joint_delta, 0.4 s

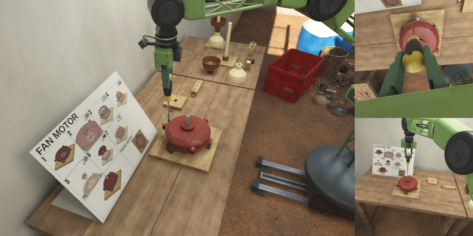R joints -1 55 41 0 84 24, 1112 13 276, 0 0 -100, -40 -92 0, 32. Torso joints 580. Base. Camera 1228 705 728, -16 -74 -65, -98 21 0

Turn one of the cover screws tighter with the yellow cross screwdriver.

R459454593502456198468 B500500500
